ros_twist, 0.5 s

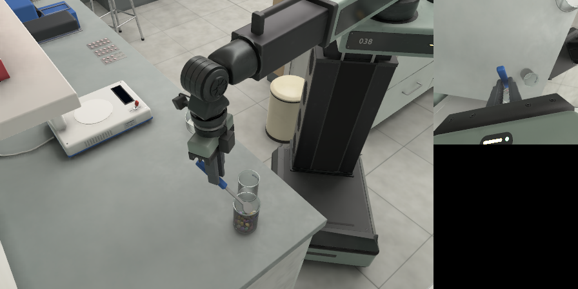R 600 -426 149, 2 7 -100, -94 34 1, 15. Camera 1092 -348 767, -68 -11 -72, -14 99 -1

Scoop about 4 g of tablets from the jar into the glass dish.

twist: {linear: {x: -0.006, y: 0.048, z: 0.008}, angular: {x: -0.44, y: 0.21, z: -0.41}}
gripper: {position: 0.000}
